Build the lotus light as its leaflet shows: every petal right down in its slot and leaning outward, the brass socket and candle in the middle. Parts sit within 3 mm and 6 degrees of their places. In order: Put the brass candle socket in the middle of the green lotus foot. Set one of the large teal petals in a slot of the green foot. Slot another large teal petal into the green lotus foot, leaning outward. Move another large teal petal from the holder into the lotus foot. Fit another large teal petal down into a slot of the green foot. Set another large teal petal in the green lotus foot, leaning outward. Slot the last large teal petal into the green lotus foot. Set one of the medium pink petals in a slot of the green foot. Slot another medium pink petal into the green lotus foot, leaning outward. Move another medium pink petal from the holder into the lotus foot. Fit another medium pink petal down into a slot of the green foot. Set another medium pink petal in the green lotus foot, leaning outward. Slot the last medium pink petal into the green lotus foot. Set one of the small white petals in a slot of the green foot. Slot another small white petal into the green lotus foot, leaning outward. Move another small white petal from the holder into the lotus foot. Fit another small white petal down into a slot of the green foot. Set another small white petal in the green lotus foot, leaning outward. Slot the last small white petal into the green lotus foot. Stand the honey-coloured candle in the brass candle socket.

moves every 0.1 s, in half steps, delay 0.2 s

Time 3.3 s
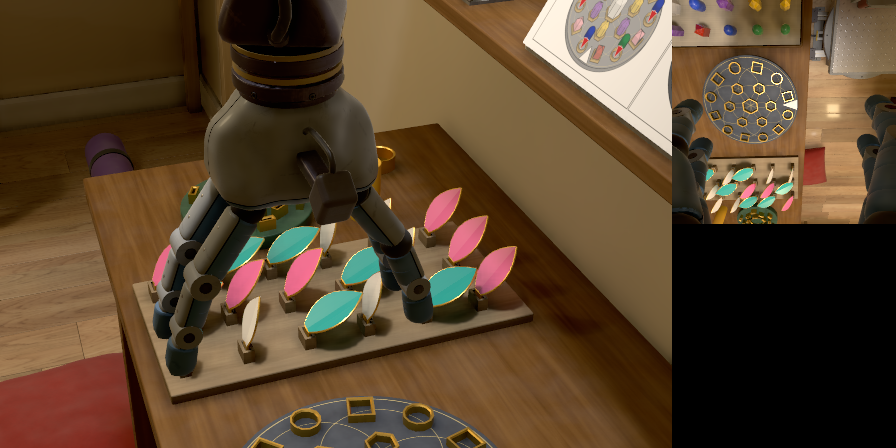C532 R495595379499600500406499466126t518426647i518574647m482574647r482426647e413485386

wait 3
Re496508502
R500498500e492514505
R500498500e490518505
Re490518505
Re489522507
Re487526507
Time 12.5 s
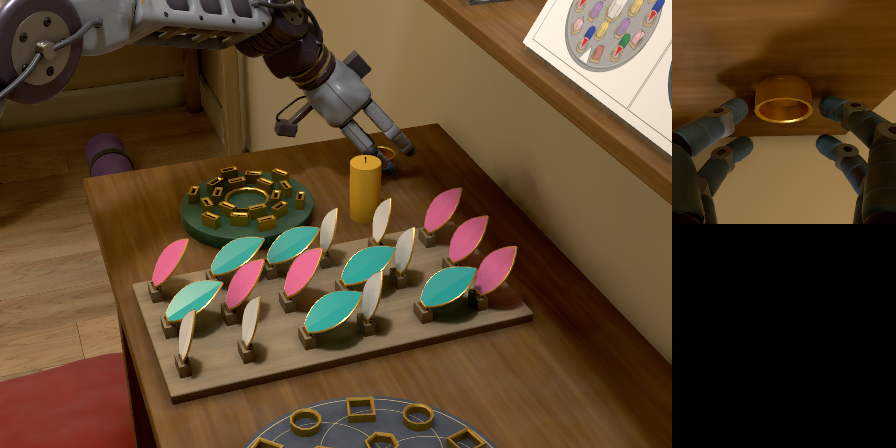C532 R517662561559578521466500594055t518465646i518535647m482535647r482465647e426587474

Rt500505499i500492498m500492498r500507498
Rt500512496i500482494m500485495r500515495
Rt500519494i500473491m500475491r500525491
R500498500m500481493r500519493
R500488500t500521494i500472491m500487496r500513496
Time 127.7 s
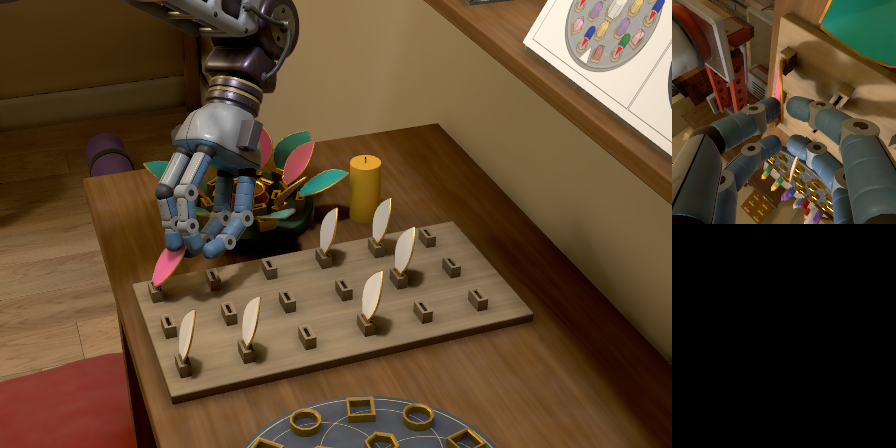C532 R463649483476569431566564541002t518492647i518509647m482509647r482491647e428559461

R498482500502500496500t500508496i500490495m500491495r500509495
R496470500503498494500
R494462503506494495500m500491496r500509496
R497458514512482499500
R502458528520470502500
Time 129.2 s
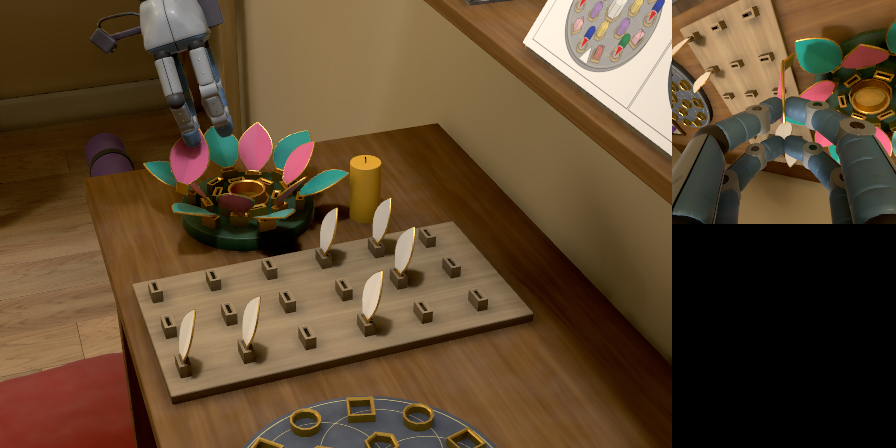C532 R466628511532589468489537592000t518494647i518507646m482506646r482494646e405542450

R480516574496424480500
R474522573494426478500
R472532567492432479500
R471538561492438479500
R476544548492450481500
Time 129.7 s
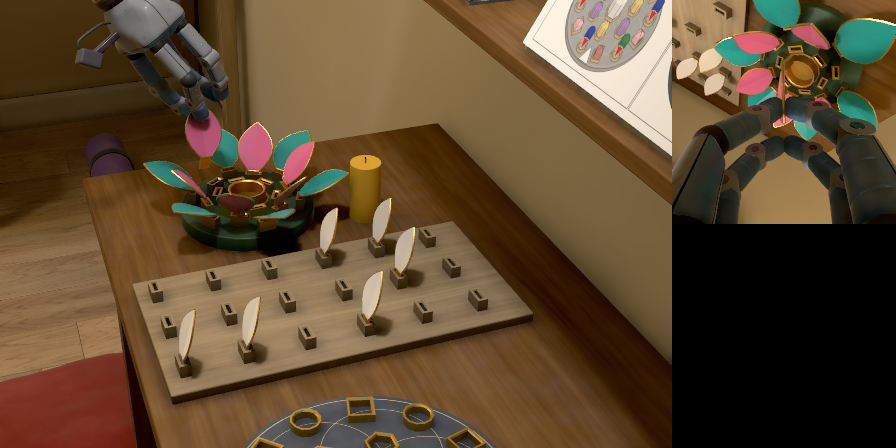C532 R462630531558581499439545565000t518494647i518507646m482506646r482494646e397540449

R481542534495464484500
R488538519497478492500
R495526508500490496500
R498514502
R500506500500500500500
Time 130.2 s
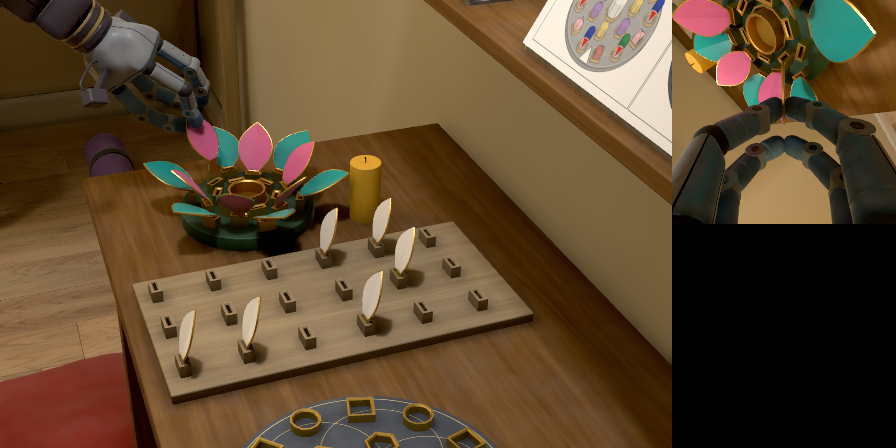C532 R456640543566573520426558534000t518494647i518507646m482506646r482494646e395542453

hold
hold
R500500500500500498500
R498502500500500496500
R498502500499500494500
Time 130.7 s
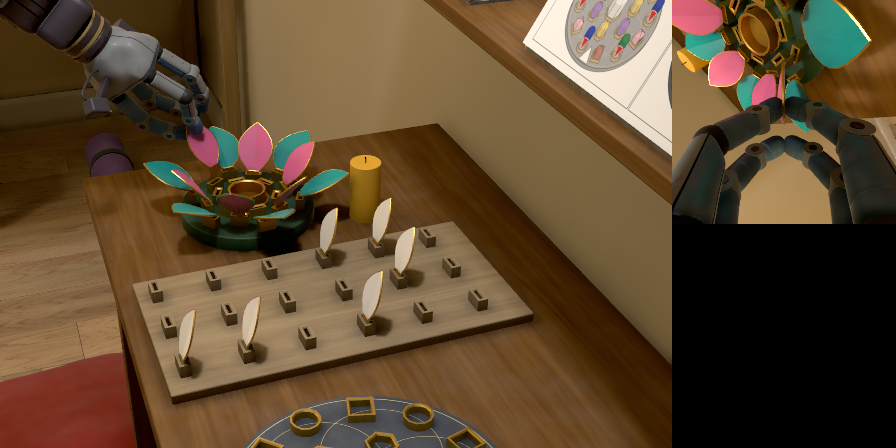C532 R456642543566572520426558533000t518494647i518507646m482506646r482494646e395542454

R500504498499500494500
R500508498
R500512500
R500514500
R500514500
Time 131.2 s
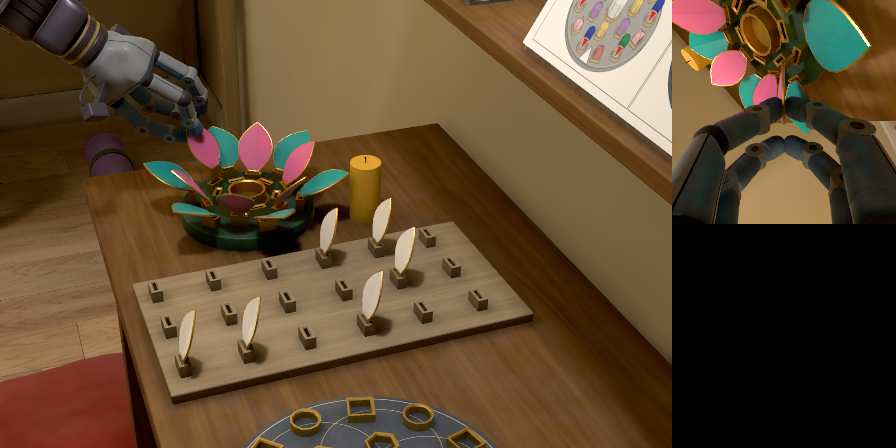C532 R456643543569570520428561533000t518494647i518507646m482506646r482494646e394543455

R500514500
R500514500
R500510500
hold
hold
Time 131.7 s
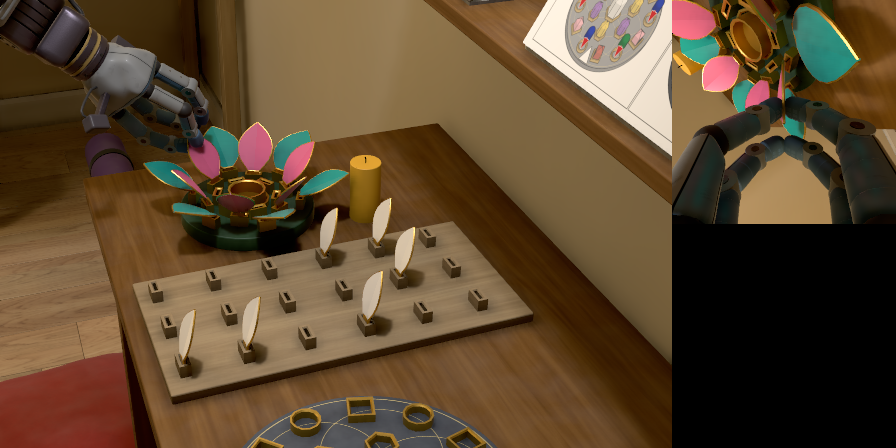C532 R456647543569570520428562533000t518494647i518507646m482506646r482494646e395544457

Rt500505498i500492497m500493498r500506498
Rt500502499i500497499m500498499r500502499
Rt500499500i500501500m500501500r500499500
hold
Rt500499500i500501500m500501500r500499500
Ri500501500m500501500
Rt500497500i500503500m500503500r500497500
Rt500493500i500506500m500507500r500493500
Ri500506500
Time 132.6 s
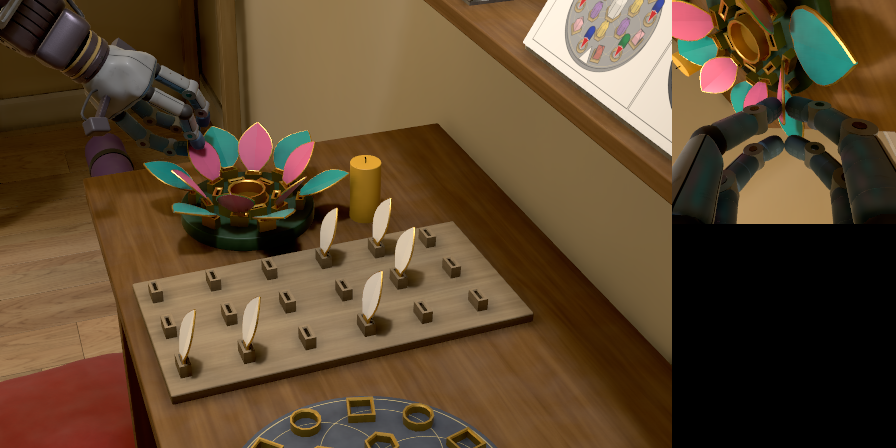C532 R456647543569570520428561533002t518492647i518509647m482508646r482492646e395544457

Rm500505500
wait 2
Rm500501500
R494492499
R486484495
R475474490502502500500
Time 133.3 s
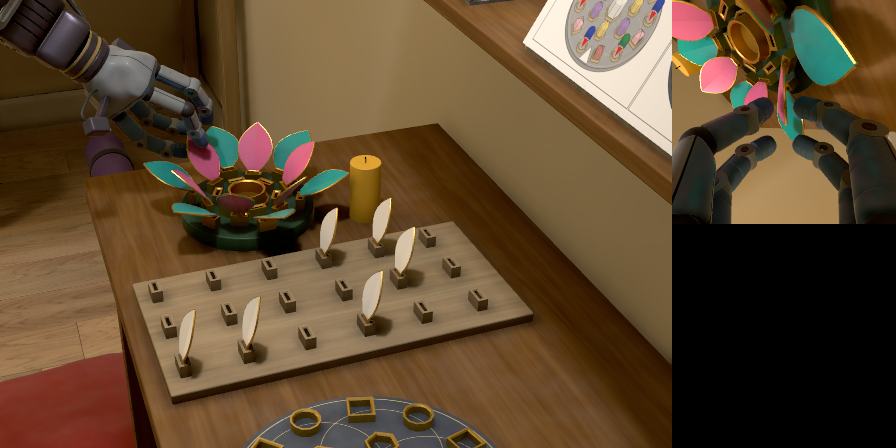C532 R456647543569570520428561533015t518485647i518515647m482515646r482485646e395544457

R473470484502504502500
R479472472507514509500
R490478457511526515500
R502480436516542521500
R509482419520554526500
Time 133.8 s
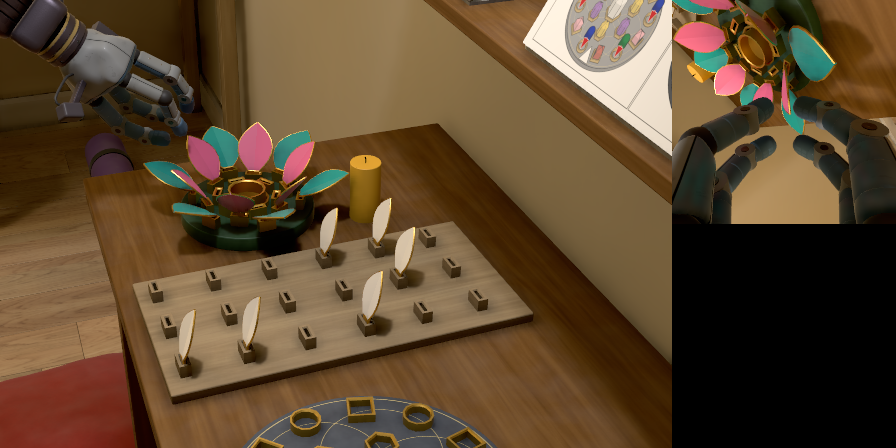C532 R451641538567572518428557540015t518485647i518516647m482515646r482485646e392540452

R514484408523564528500
R517486402521570528500
R521492400516572525500
R523496400512574521500
R525498401508578517500
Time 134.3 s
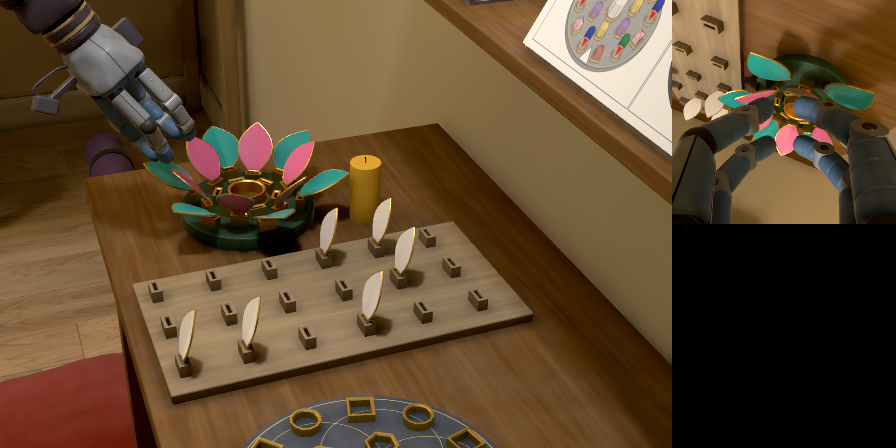C532 R454637515554584499452531582015t518485647i518516647m482515646r482485646e393535439

R527500401505578514500
R527504401501578510500
R527504401497578506500
R528506403492580503500
R528506403490580497500
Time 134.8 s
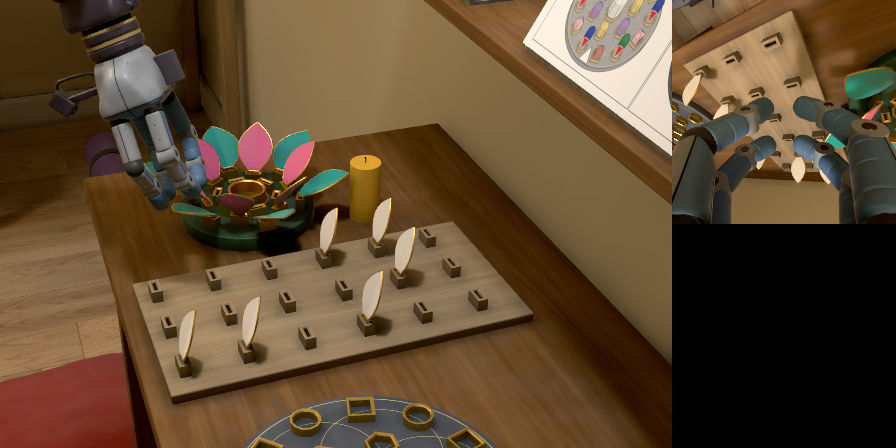C532 R460637488532591473514523596015t518485647i518516647m482515646r482485646e398533432

R528510407485576493500
R526512411481570492500
R523516422481558490500
R518518434485544491500
R512520455489526493500
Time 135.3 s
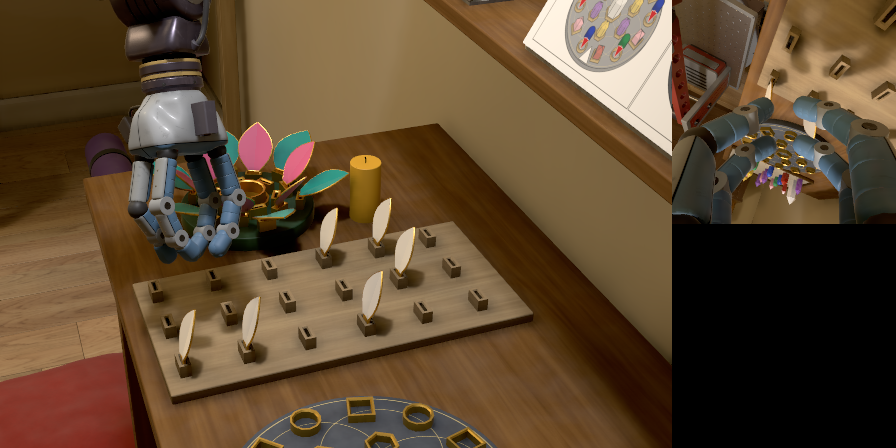C532 R467639463509585448572530562015t518485647i518516647m482515646r482485646e407535433

R506518473494512497500
R501510488498504498500
hold
hold
hold
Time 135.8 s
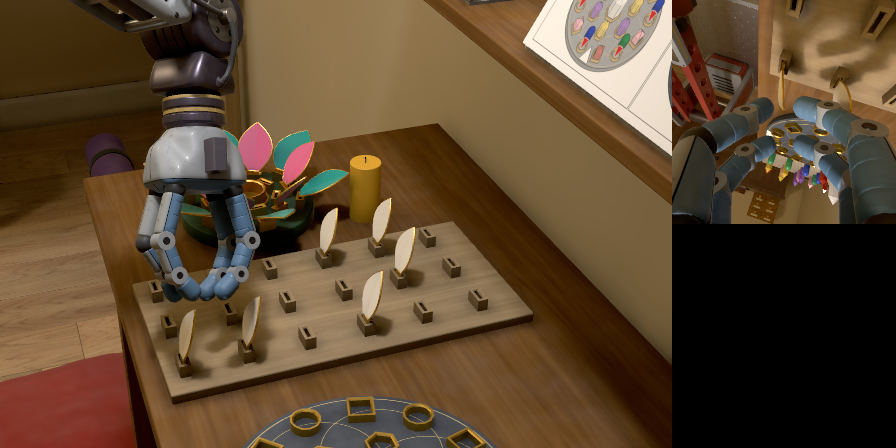C532 R469643454503581442583530547015t518485647i518516647m482515646r482485646e412537433

R501510494
R501522488
R501526484
R501522484
R501514488502500500500
hold
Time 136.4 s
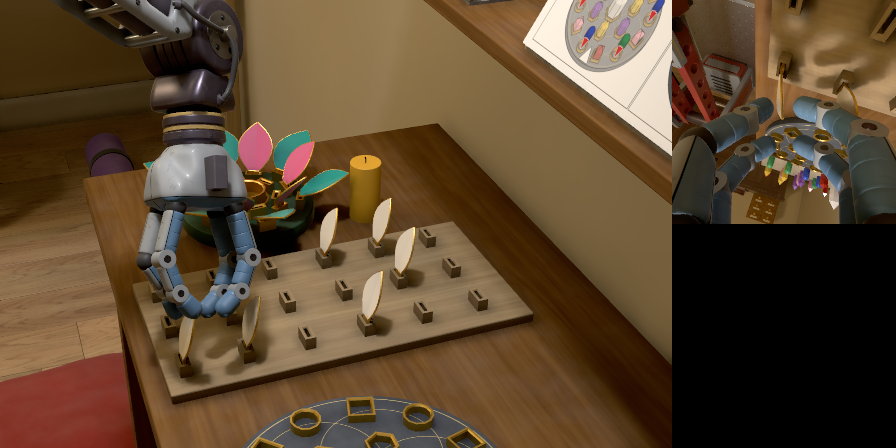C532 R469647451504581442583530547015t518485647i518516647m482515646r482485646e413537434

hold
hold
Rt500505500i500496500m500497501r500503501
Rt500506500i500495500m500496501r500504501
Rt500506499i500495500m500495500r500505500
Rt500506500i500495500m500494500r500506500
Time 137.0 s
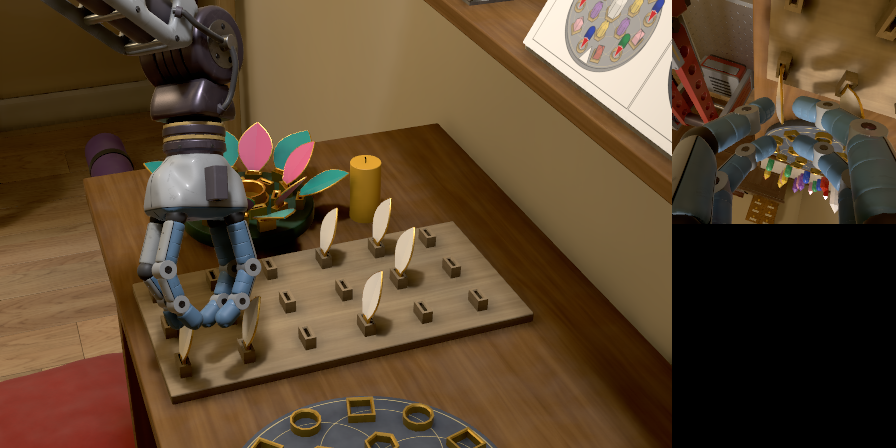C532 R469648450504582443583529547011t518487647i518514647m482514647r482486647e414537433

Rt500506500i500495500m500494500r500506500
Rt501500500i500495500m500494500r500506500
R500496500t500503499i500498499m500497499r500503499
R498486500502500496500t500506496i500494496m500494496r500506496
R496474500503502492500t500508496i500492496m500492495r500508495
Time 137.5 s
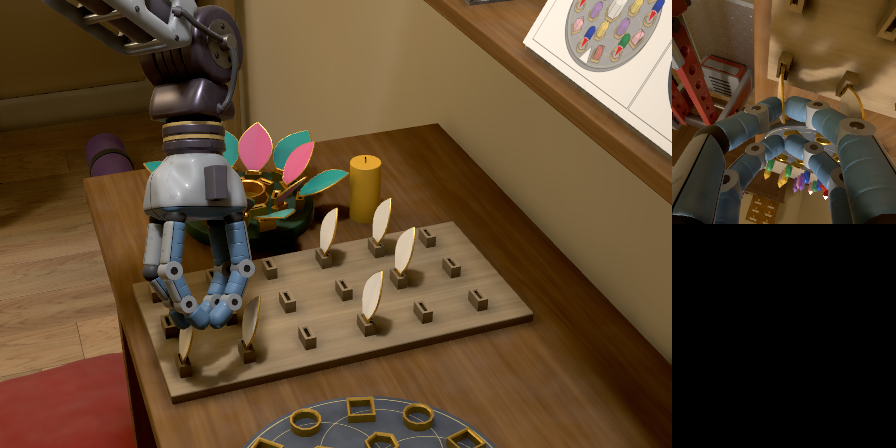C532 R469648450504582443583529547000t519492648i518508647m482507647r482493647e413537433

R494466505505506490500t500507497i500491496m500492496r500508496
R497464516511516489500
R501464532519530484500
R504468548526546482500
R508470564534562479500
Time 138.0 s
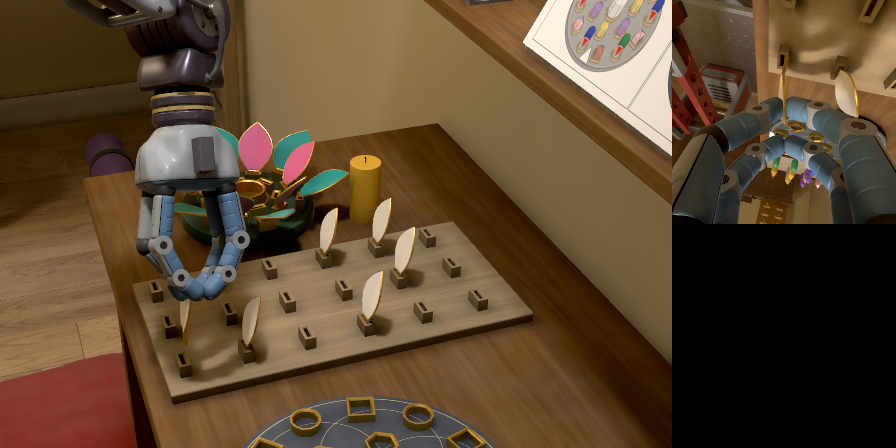C532 R468640453506585448589519542000t518494646i518508646m482506646r482494646e409534429

R511470573536572481500
R511472577537578485500
R509474580537582491500
R507476580536584497500
R507480582532584503500
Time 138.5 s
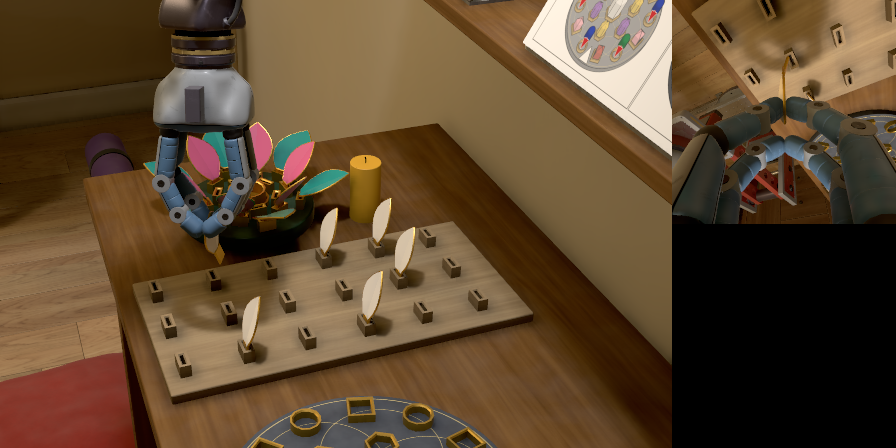C532 R470633472497597475599499484000t518494646i518508646m482506646r482494646e408534427

R505486582531584509500
R503490580527584516500
R499496578524584522500
R495504577519584530500
R493510575515584537500
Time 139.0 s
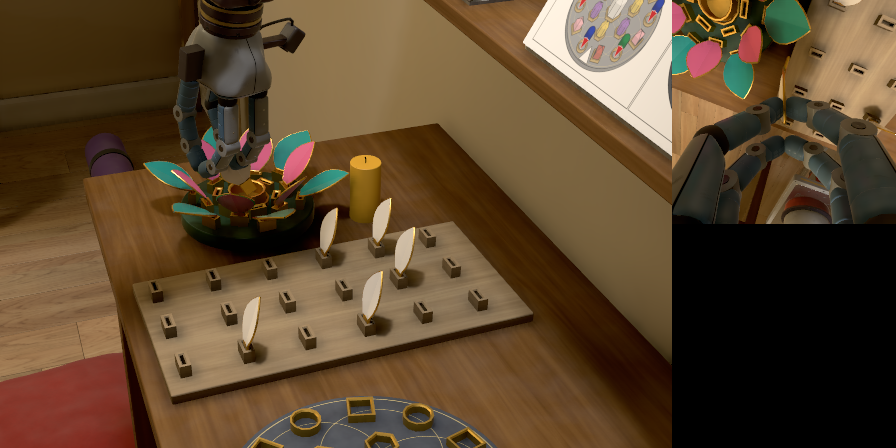C532 R470629492485599506565514425000t518494646i518508646m482506646r482494646e412535428

R488520571510582543500
R486528566504576546500
R485536556500566546500
R488540543500552540500
R490540527498536528500
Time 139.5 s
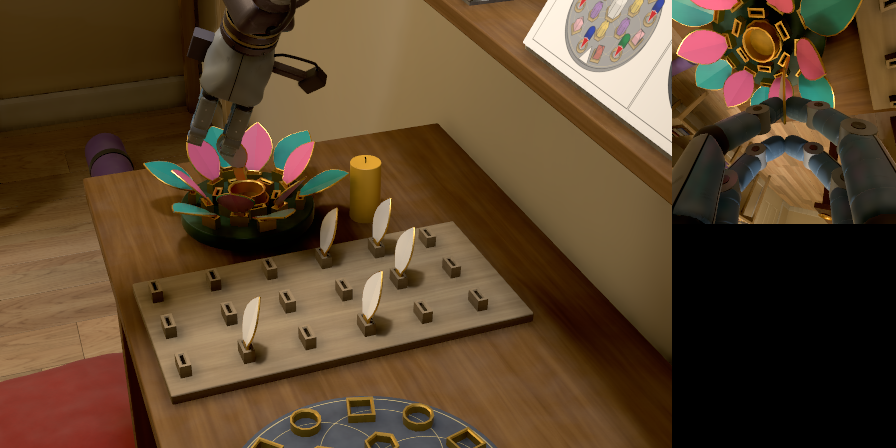C532 R467633514466588534483530406000t518494646i518508646m482506646r482494646e420540434

R493534515499518514500
R497522506501506506500
R500510500500502502500
hold
R500500500
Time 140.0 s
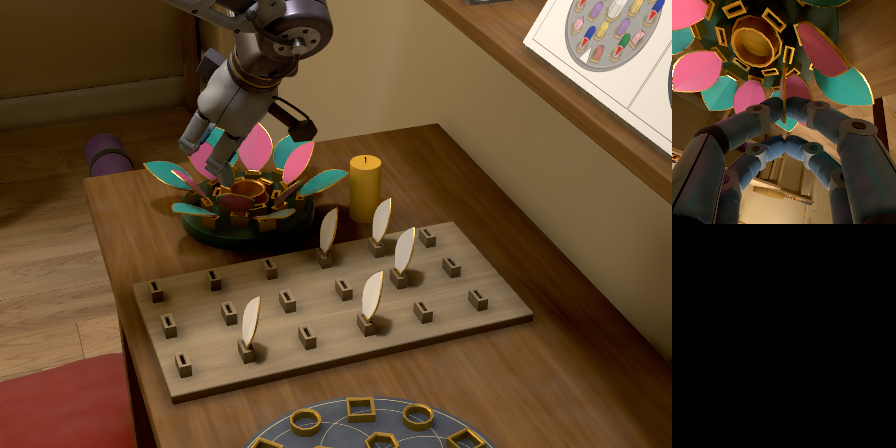C532 R464640519459582541457523413000t518494646i518508646m482506646r482494646e426544438

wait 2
R498500500500500496500
R496502502501502494500
R498506502
R500512500
R500516500
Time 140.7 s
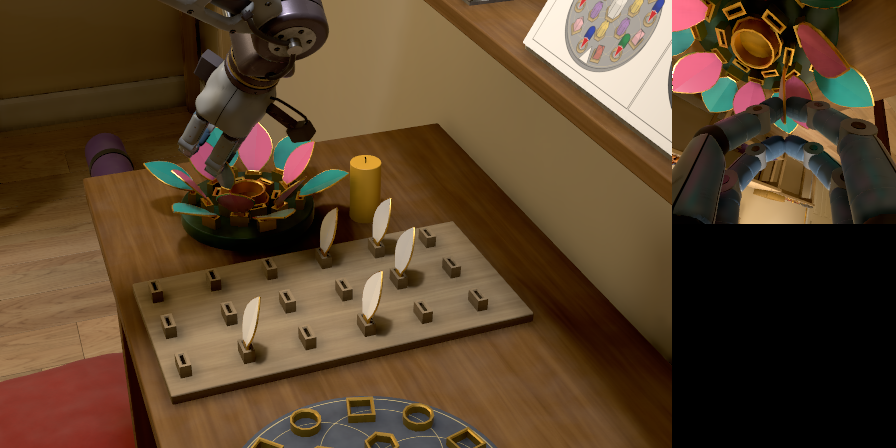C532 R464641519461582542457524413000t518494646i518508646m482506646r482494646e425544438

R500518500
R500518500t500505498i501490496
R500516500
R500510500
hold
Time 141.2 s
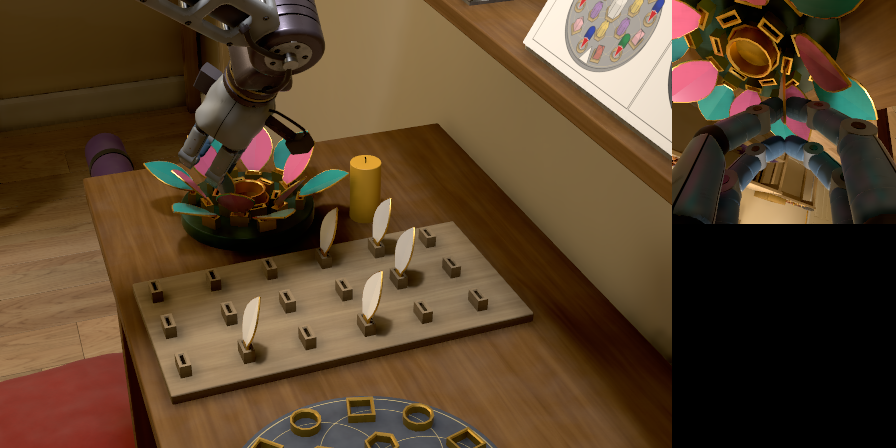C532 R464645519462582542457525413000t518494647i518508646m482506646r482494646e426545439

hold
Rt500503499i501495498m500496499r500504499
Rt500501500i500499500m500499500r500501500
Rt500499500i500501500m500501500r500499500
hold
Rt500499499i500501499m500501499r500499499
Rt500499500i500501500m500501500r500499500
Rt500494500i500505500m500505500r500495500
Rt500492500i500507500m500507500r500493500
Ri500506500m500506500
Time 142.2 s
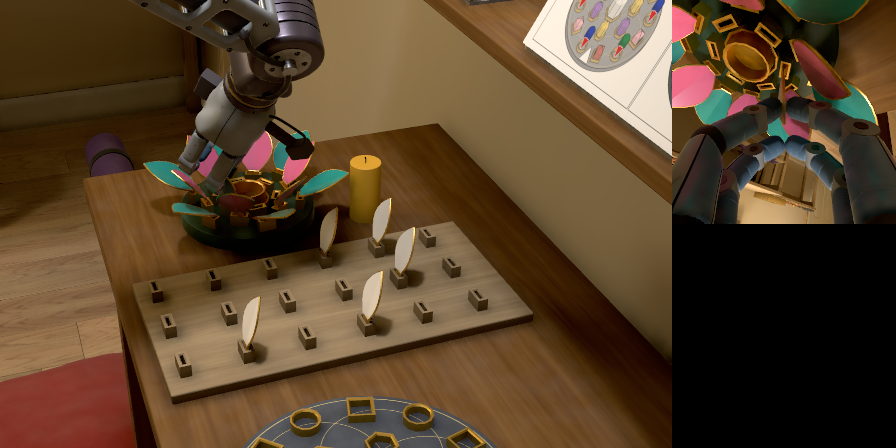C532 R464646519462582542457525413002t518492647i518509646m482508646r482492646e426545439

Rt500497500i500503501r500496501
Rm500502501
hold
R502496498
R505486492
R511474485
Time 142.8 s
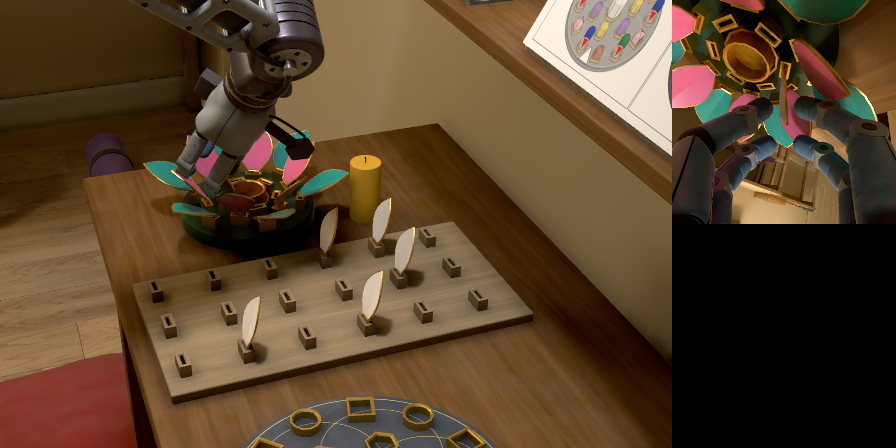C532 R464646519462582542457525413016t518484647i518516647m482515647r482485647e426545439

R516464478
R521462464496508504500
R519462444493522511500
R523470422492534519500
R525482401488544525500
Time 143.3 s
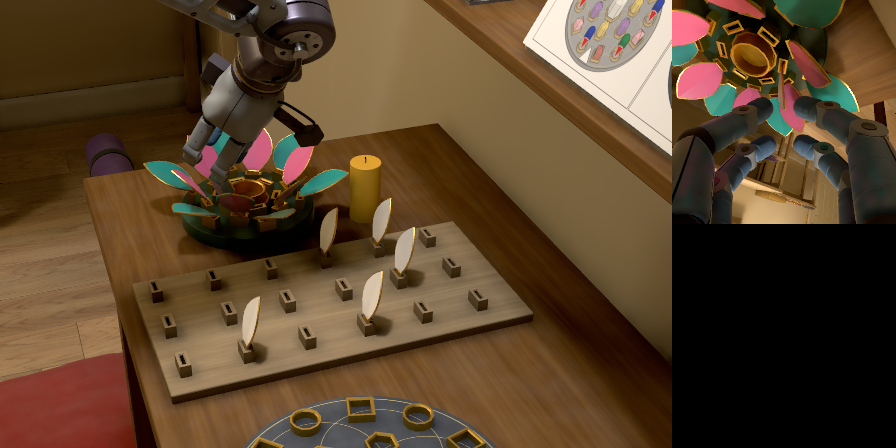C532 R467640516462582542456525413016t518484647i518516647m482516647r482485647e425543435

R530494389486548527500
R534504383484550527500
R536512380484548527500
R536514380486548527500
R534514387486544527500
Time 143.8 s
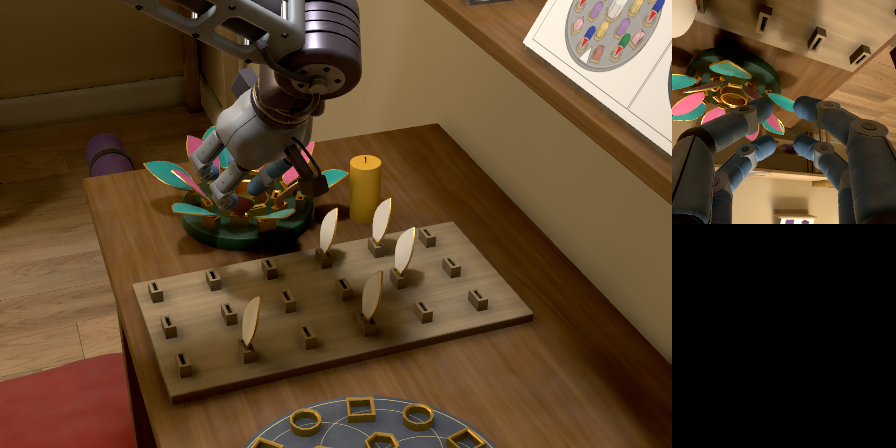C532 R474635492463579548425505434016t518484647i518516647m482516647r482485647e424538422

R531512397488540525500
R525514415490534521500
R516516436491526517500
R509520463495516512500
R501522486497510506500
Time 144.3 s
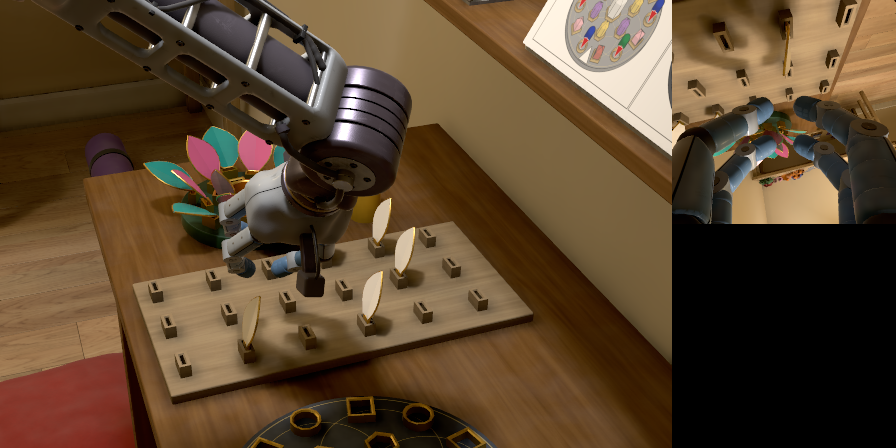C532 R484638463465577554407479470016t518484647i518516647m482516647r482485647e428538410

R498518498
hold
R500502502500500502500
hold
R500500500500500500500
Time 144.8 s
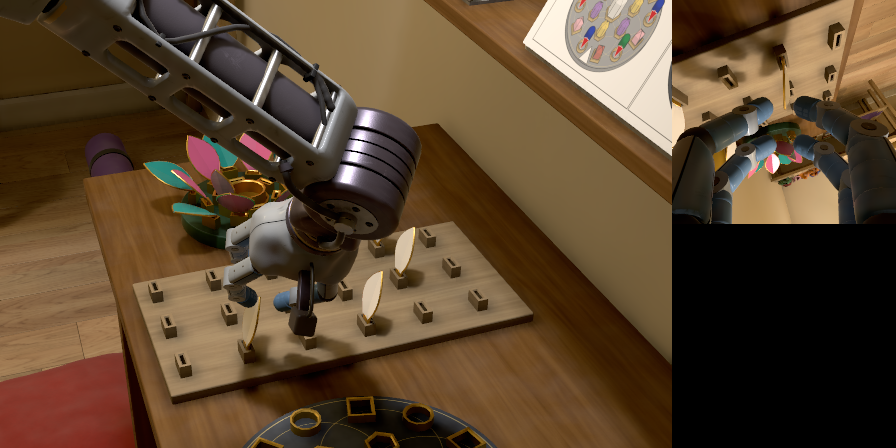C532 R485642456466576555406471482016t518484647i518516647m482516647r482485647e430539409

R496504504
R493514511498500498500
R491520517
R491522517498500500500
R491518515498500500500
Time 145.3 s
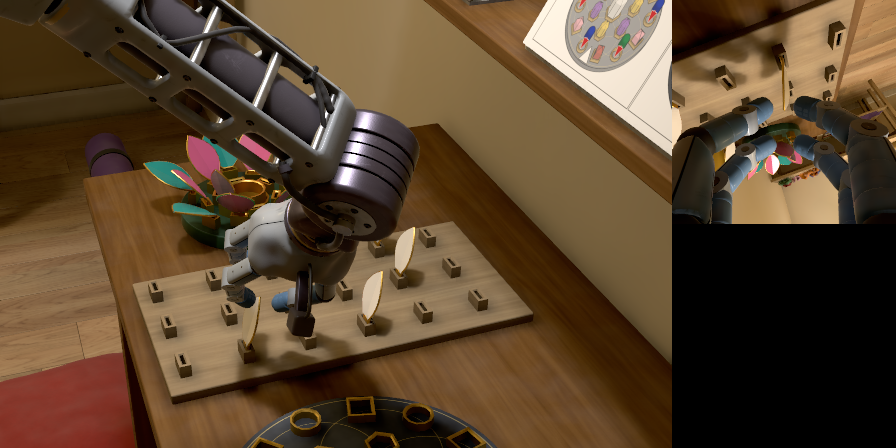C532 R484644457465576555406470482016t518484647i518516647m482516647r482485647e430539409

hold
hold
hold
Rt500504500i500495500m500496500r500504500
Rt500506500i500494500m500494500r500506500
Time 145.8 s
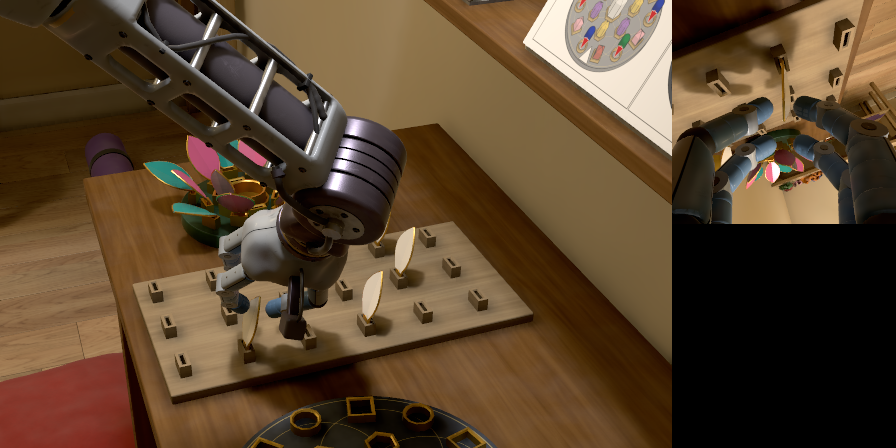C532 R483647460466577554406470482016t518484647i518516647m482516647r482485647e431540411

Ri500494500
Rt500506500i500493500m500494500r500506500
Rt500505500i500493500m500494500r500506500
Rt500505500m500494500
R500496500t500503498i500494496m500495497r500505497
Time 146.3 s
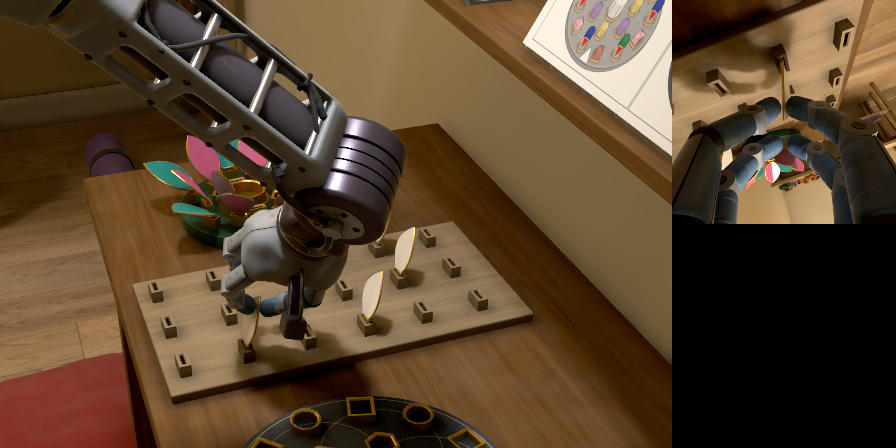C532 R483647460466577554406470482001t518492647i518508648m482509647r482492647e431540411

R498488498502500496500t500505496i500490494m500492495r500508495
R496478500503496490500
R494468503503492486500t500508497i500490496m500491496r500509496
R493466511504482476500m500491497r500509497
R496472518505470463500t500507498
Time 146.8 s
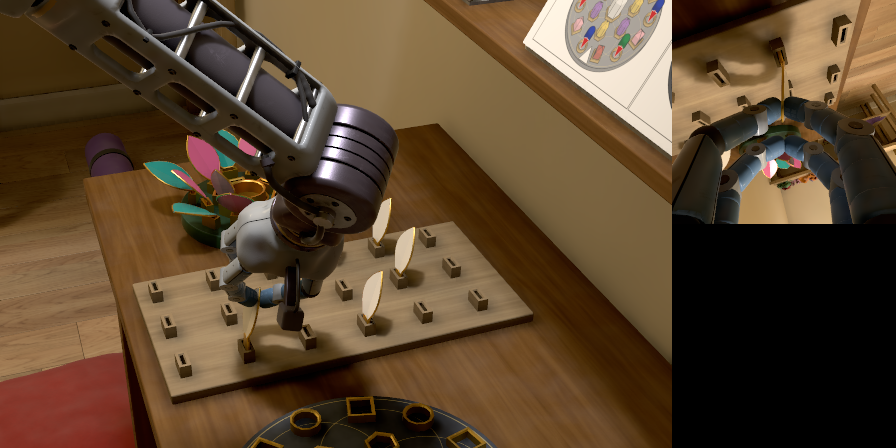C532 R482644460468578554405475480000t518492646i518506646m482506646r482494646e428538410

R497480530504456453500
R499486536503442444500
R498488540502434438500
R500488542500430436500
R500490544497428438500
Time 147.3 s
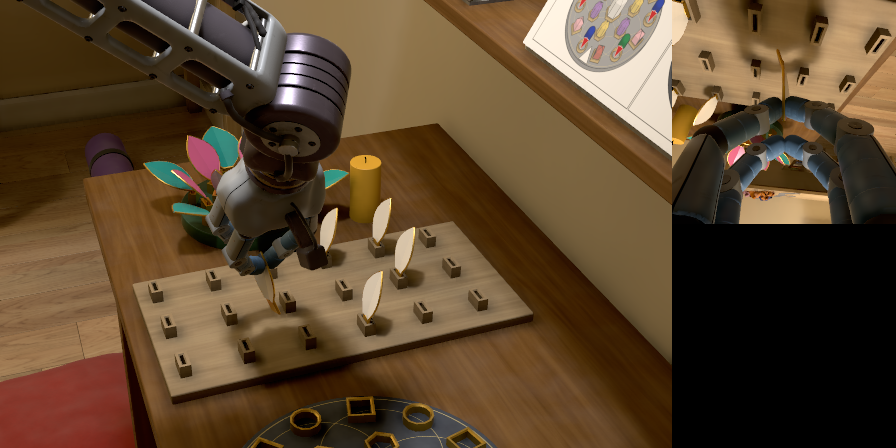C532 R482638466481585548418513445000t518493647i518507647m482506647r482494647e417534411

R500490544495426438500
R498492542493424440500
R498492542489424443500
R500492542485424443500
R500492542483422445500
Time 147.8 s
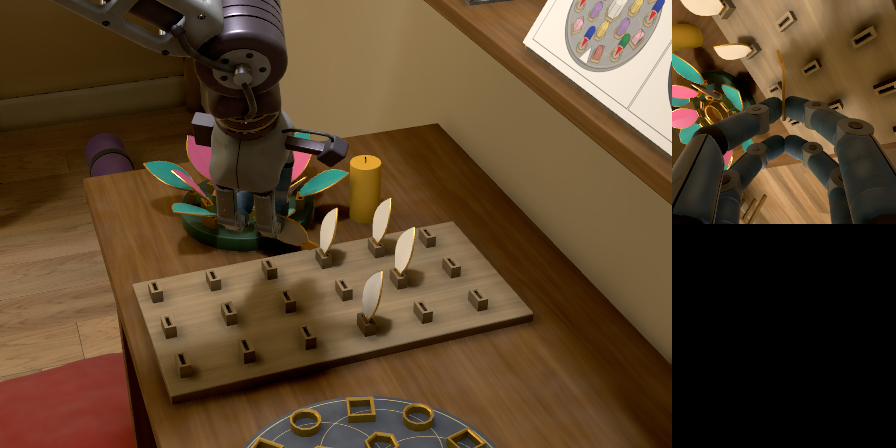C532 R482636477500591541478540411000t518493647i518507647m482506647r482494647e408531414

R500494542481422447500
R500496540479422450500
R500496540477420450500
R500496540474420452500
R500498540472422452500
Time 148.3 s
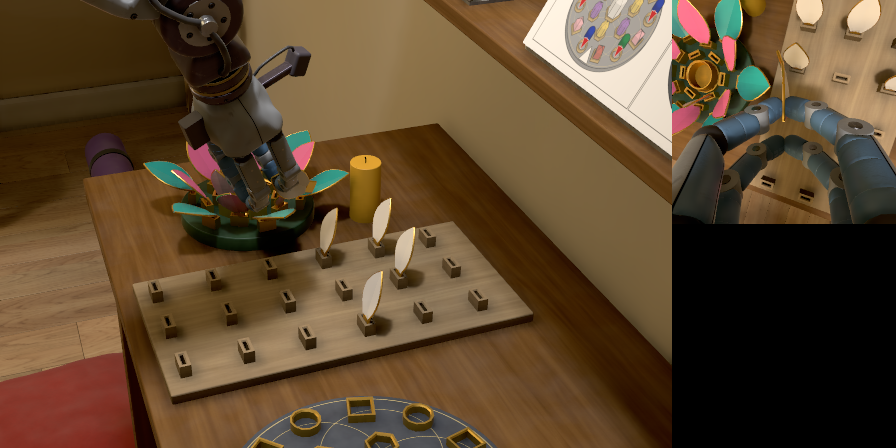C532 R482634488521592533565512425000t518493647i518507647m482506647r482494647e403530417

R499498538472422454500
R499498538470422454500
R499498536468422457500
R499500536466424457500
R499500534464424457500
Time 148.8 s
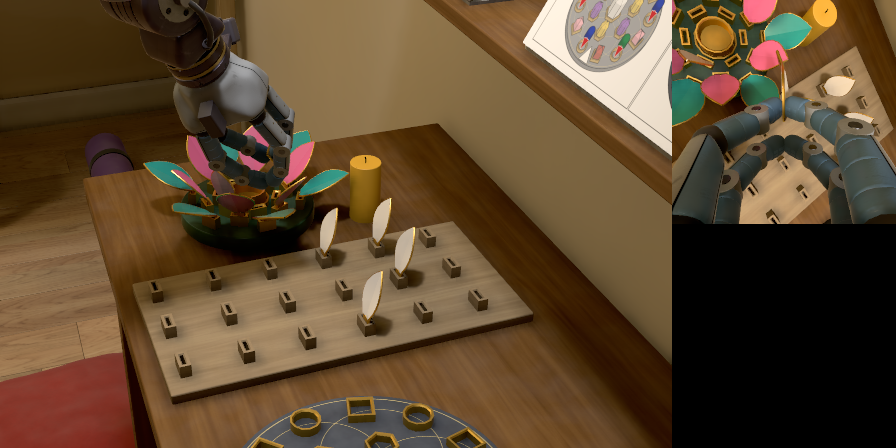C532 R483634499537588531593464490000t518493647i518507647m482506647r482494647e401531420

R497502534462424459500
R499502534460426461500
R497502534458426462500
R497504532458426462500
R497506530458428462500
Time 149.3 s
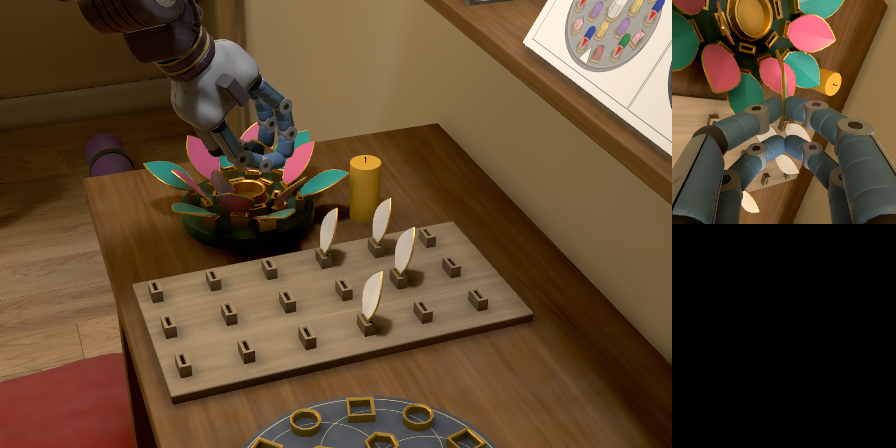C532 R482634508547583532555445563000t518493647i518507647m482506647r482494647e401532425

R496510528459432464500
R494516527461438469500
R496522522468450475500
R497522514478466482500
R499522508489482491500
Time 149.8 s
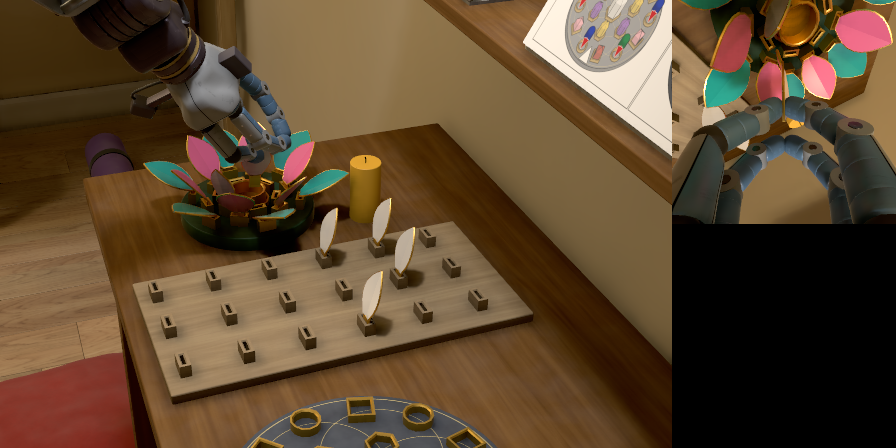C532 R481637516552578534488468594000t518493647i518507647m482506647r482494647e402533430

R500514502496492496500
hold
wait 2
R502500500
R502502500502496502500
R502502500502494502500
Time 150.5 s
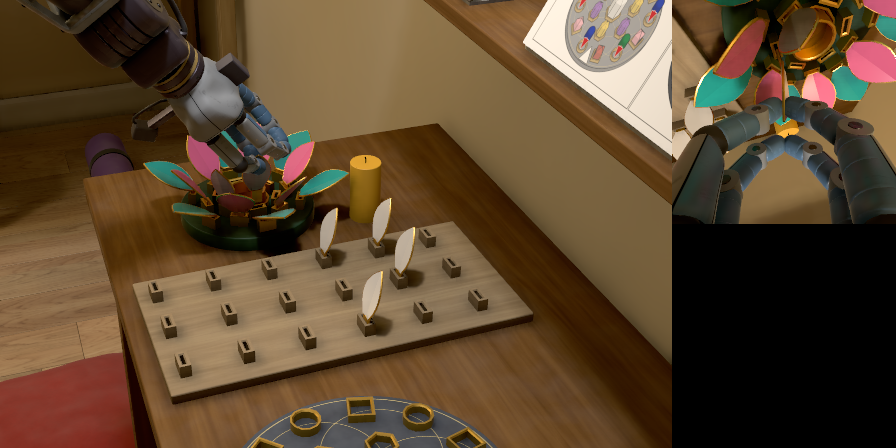C532 R481640517553578534474476594000t518493647i518507647m482506647r482494647e404534433

R502502498502496502500
R500506500
R500510500
R500516500
R500518500
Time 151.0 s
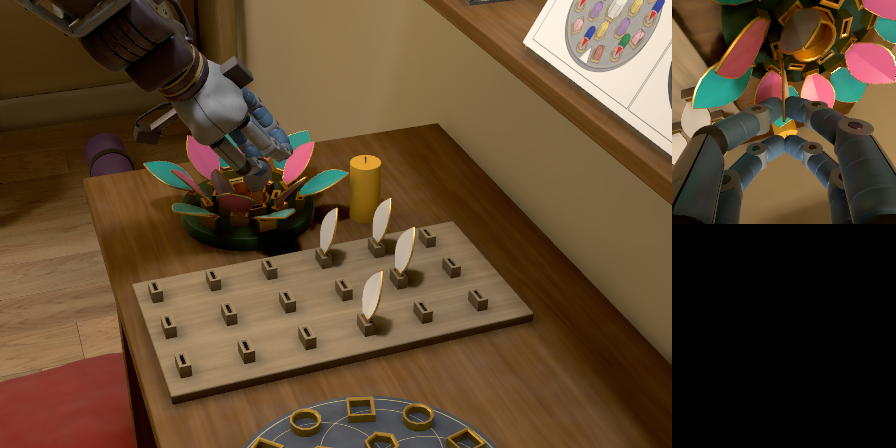C532 R481641517551578537472474592000t518493647i518507647m482506647r482494647e404534433

R500518500
R498514500
R498508500
hold
hold
